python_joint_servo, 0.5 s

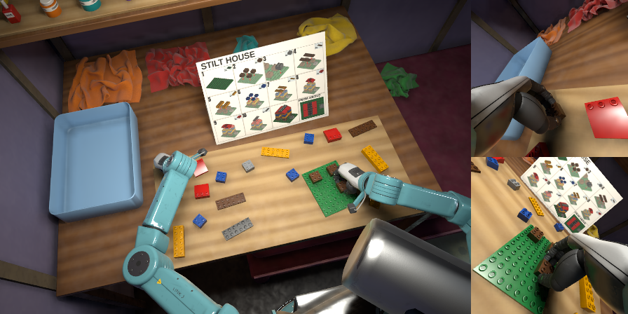R joints 51 40 -55 127 26 -88 55, 477 -137 815, 1 0 -100, 98 18 1, 25, tips 15 26 124, 24 66 125, 5 66 124. L joints 77 46 -69 77 37 -77 76, 648 395 814, 0 0 -100, -72 -69 0, 25, tips 16 -27 124, 23 -67 125, 6 -67 125. Torso joints 217. Base. Camera 114 217 1851, 46 -4 -89, -20 -98 -7
right.servo_j([0.889, 0.691, -0.965, 2.224, 0.447, -1.542, 0.955])
right.gripper.move(0.025)
right.move_thumb(0.015, 0.026, 0.124)
right.move_index(0.024, 0.066, 0.125)
right.move_middle(0.005, 0.066, 0.124)
left.servo_j([1.339, 0.810, -1.210, 1.347, 0.650, -1.349, 1.333])
left.gripper.move(0.025)
left.move_thumb(0.016, -0.027, 0.124)
left.move_index(0.023, -0.067, 0.125)
left.move_middle(0.006, -0.067, 0.125)
torso.move(0.217)
base.move(0.000, 0.000, 0.000)

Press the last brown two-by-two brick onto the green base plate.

right.servo_j([0.895, 0.689, -0.961, 2.227, 0.461, -1.554, 0.951])
right.gripper.move(0.029)
right.move_thumb(0.015, 0.024, 0.124)
right.move_index(0.024, 0.068, 0.125)
right.move_middle(0.006, 0.069, 0.124)
left.servo_j([1.358, 0.794, -1.204, 1.632, 0.645, -1.551, 1.422])
left.gripper.move(0.010)
left.move_thumb(0.020, -0.064, 0.107)
left.move_index(0.021, -0.048, 0.118)
left.move_middle(0.005, -0.048, 0.117)
